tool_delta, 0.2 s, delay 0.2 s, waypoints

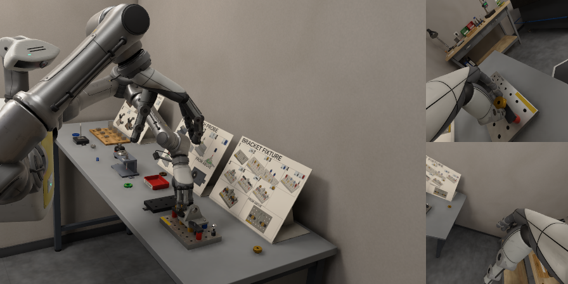R -79 274 872, 0 100 0, 97 0 23, 104, tips 9 -10 133, 25 112 135, 7 113 135, -11 113 131. L -71 733 1492, 0 100 0, -34 0 94, 25, tips 15 -29 134, 26 -70 136, 7 -70 136, -11 -44 71. Base. Camera 815, 2 31 95, 100 -7 0

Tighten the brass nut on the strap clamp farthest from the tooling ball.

R500500500500500500500t500500500 L499501501500500576483t501486497i499509498m499505497r500500497 B500499500
